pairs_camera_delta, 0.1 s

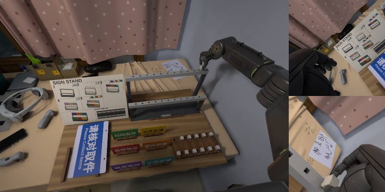R 331 -173 754, 12 61 78, -16 -77 62, 8, tips 14 24 104, 14 52 106, 6 38 53, -8 36 47, -18 35 43. L -411 92 235, 0 64 77, 14 76 -64, 81, tips 13 10 103, 18 -89 104, 3 -90 105, -11 -90 102, -24 -88 86. Base. Head -8 50. Camera 821, 0 -64 -77

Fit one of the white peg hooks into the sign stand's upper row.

R: position x=+0 y=+7 z=+9 grip=-8 thumb thumb_x=+0 thumb_y=+9 thumb_z=-2 index index_x=+1 index_y=-10 index_z=-4 middle middle_x=+0 middle_y=+0 middle_z=+0 ring ring_x=+0 ring_y=-1 ring_z=+1 little little_x=+0 little_y=+0 little_z=+0 | L: position x=+0 y=+0 z=+0 rotation rx=+0.0 ry=+0.1 rz=-0.1
